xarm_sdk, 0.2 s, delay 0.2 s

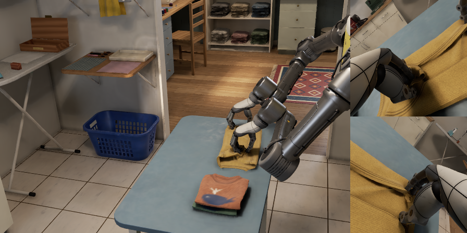R 535 -235 821, 2 0 -100, 100 9 2, 50, tips 13 17 134, 25 84 136, 6 83 135, -11 84 131. L 479 -22 824, 2 0 -100, -100 -10 -2, 19, tips 16 -33 134, 25 -68 135, 6 -68 135, -11 -67 132. Base. Camera 219 1484 1703, 32 -85 -42, -94 -32 -5
right.set_servo_cartesian([535.1, -235.2, 821.4, 178.9, 0.2, 95.4])
right.set_gripper_position(409)
right.move_thumb(13.2, 17.4, 133.7)
right.move_index(24.8, 83.8, 135.5)
right.move_middle(6.3, 83.2, 135.1)
right.move_ring(-11.1, 83.6, 131.4)
left.set_servo_cartesian([479.3, -22.3, 824.4, -178.9, -0.1, -84.5])
left.set_gripper_position(159)
left.move_thumb(15.6, -32.7, 134.3)
left.move_index(25.1, -68.2, 135.4)
left.move_middle(6.3, -68.5, 135.5)
left.move_ring(-11.1, -67.3, 131.7)
base.move(0.0, 0.0, 0.0)

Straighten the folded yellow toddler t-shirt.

right.set_servo_cartesian([529.3, -236.0, 821.5, 179.1, 0.2, 95.4])
right.set_gripper_position(193)
right.move_thumb(15.4, 40.4, 130.2)
right.move_index(23.8, 68.9, 133.6)
right.move_middle(6.2, 74.9, 134.0)
right.move_ring(-11.1, 75.5, 131.4)
left.set_servo_cartesian([472.8, -23.8, 825.9, -178.9, -0.1, -84.6])
left.set_gripper_position(0)
left.move_thumb(19.1, -64.5, 121.9)
left.move_index(22.8, -49.3, 129.2)
left.move_middle(6.3, -57.1, 131.3)
left.move_ring(-11.1, -61.5, 131.6)
